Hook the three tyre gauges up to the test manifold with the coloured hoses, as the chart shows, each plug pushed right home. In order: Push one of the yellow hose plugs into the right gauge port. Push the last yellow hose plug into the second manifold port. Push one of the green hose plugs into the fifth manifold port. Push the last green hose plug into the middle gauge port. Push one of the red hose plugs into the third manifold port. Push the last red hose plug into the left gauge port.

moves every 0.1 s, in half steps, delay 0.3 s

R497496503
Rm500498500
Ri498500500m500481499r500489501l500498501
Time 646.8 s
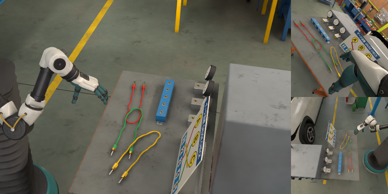C537 R452742565500600500598500520096t515488623i521606624m504606625r487607622l472604602e386758544

R499496502i496500500m500456485r500458494l502476507
Ri495500500m502445462r502437467l506446496
Rm502459456r503449447l507439468
Ri498500500m502482469r502476456l505461455
Rl501489465
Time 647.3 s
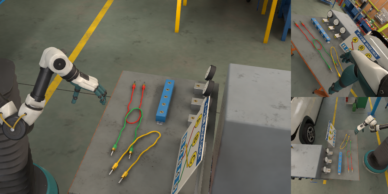C537 R452742565500600500598500520086t515488623i518605624m504573618r487577620l473589608e386758544

Rm500499494r500500496l500501484
Rm500500495r500500498l500501494
R497490503r500501496l501500497
R497480503e495482496
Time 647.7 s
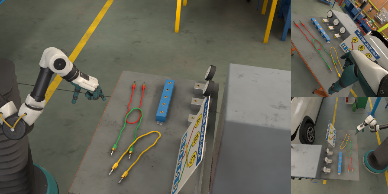C537 R452742565500600500598500520072t515488623i516605624m506544579r490539570l478539564e386758544

R497470503r500500498e494472498
R499472504r500500499e492472499
hold
hold
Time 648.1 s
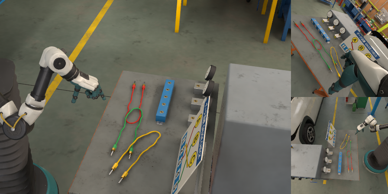C537 R452740565500600500598500520072t515488623i516605624m506544574r490540567l479539560e387755545

hold
hold
hold
hold
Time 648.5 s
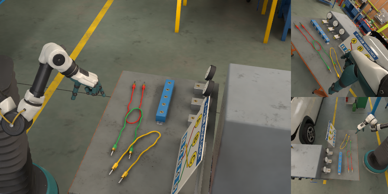C537 R452738566500600500598500520072t515488623i516605624m506544574r490540566l479539560e386754545

B502502499
B506507498
B512514496
B518522493
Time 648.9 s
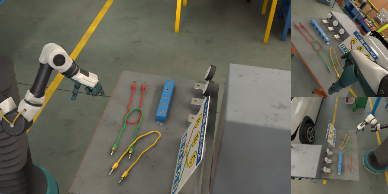C537 R452738565500600500598500520072t515488623i516605624m506544574r490540566l479539560e386754546

B523528491
B528534489
B532538488
B536543486
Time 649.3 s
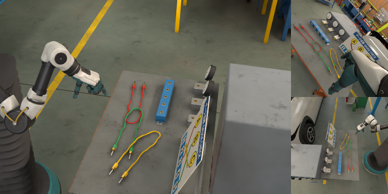C537 R455738571500600500598500519072t515488623i516605624m506544574r490540566l479539560e390754555

B540547485
B543551484
B545553483
B546554483
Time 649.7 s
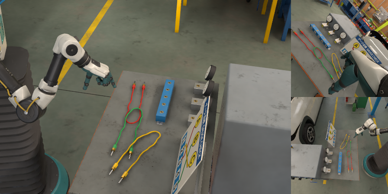C537 R464738585500600500599500515072t515488623i516605624m506544574r490540566l479539560e399754572

B547555482
R500498500 B546554483
B545553483
B543552483
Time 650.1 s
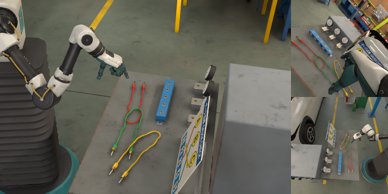C537 R477738605500600500599500510072t515488623i516605624m506544574r490540566l479539560e411754594

B540548484
B537544486
B533539488
B529535489
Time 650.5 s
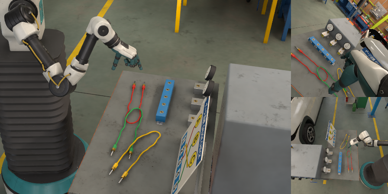C537 R491738622500600500600500505072t515488623i516605624m506544574r490540566l479539560e423754614

B524529491
B519523493
B514516495
B508510497
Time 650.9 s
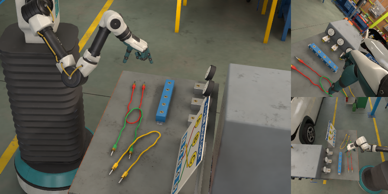C537 R501738635500600500600500501072t515488623i516605624m506544574r490540566l479539560e432754627

hold
hold
hold
hold
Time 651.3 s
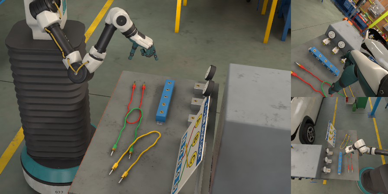C537 R505738639500600500600500500072t515488623i516605624m506544574r490540566l479539560e434754632

hold
R497510486492500499500t500503501i500497501
R491524458484500496500t500512501i500489501
R488542428477502493500i500489501
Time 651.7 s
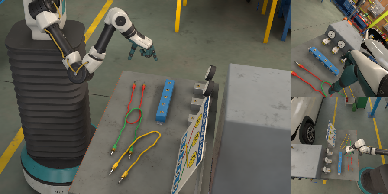C537 R504738639500600500600500500072t515488623i516605624m506544574r490540566l479539560e435754633

R489552414473502491500t500512500i500487497
R495560410471502493500t500509496i500487489
R500562409470504494500t500511490i500486483
R502562410472506495500t501512483i501489486
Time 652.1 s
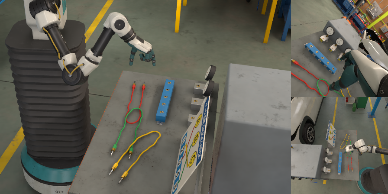C537 R503744629503599489600497499055t515499624i516594625m506544574r490540566l479539560e422753621

R500562408474506496500i501490493
R497560406477506497500t501510491i501491498
R491558404478508500500t501510497i501495500
R486554402478510500500t500503499i501498499
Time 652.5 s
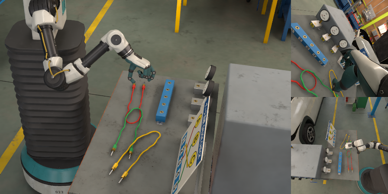C537 R503756610505595471600494498031t516514612i516577608m506544574r490540566l479539560e407750612

R482550400480510501500t500505498i501492497m500500498r500501498l500500498
R477548400482512501500t500501500i500499500m501500500r500501500l500500499
R473546401485512500500m500500501
R467544400486512503500t500503500i500498500m500500501r500500501
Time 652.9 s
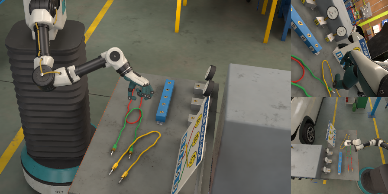C537 R502768590503590457600493493020t517522606i517570607m506544574r490540566l479539560e398745606

R462542401486512503500t500509498i501491497m500500497r500500497l500501498
R460540402488514504500t500501500i500501500m500499500r500499500l500500501
R455540402488516504500m500500501r500500501
R454538404490516504500i499506502l500500501
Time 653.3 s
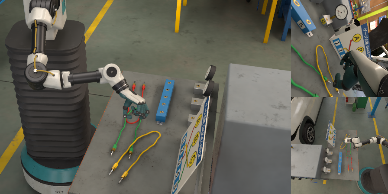C537 R496777570498586449599494486015t517525606i517566607m506544574r490540566l479539559e392739602

R452540405489518506500
R452544410491520507500
R454546417490522509500l501500500
R464544440492524510500
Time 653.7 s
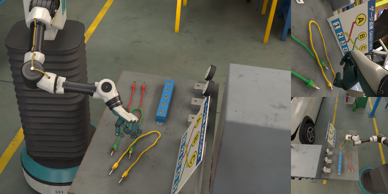C537 R488785550490582443597495476015t517526606i517568607m506543574r490540566l478539559e391739602

R479536466494522509500
R492522488
hold
hold
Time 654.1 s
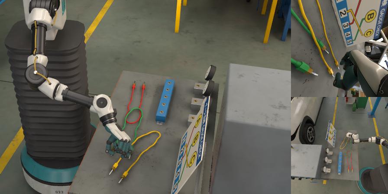C537 R479794535477578442593499462015t517525606i517568607m506544574r490540566l479539559e397747607

hold
hold
hold
R498494506
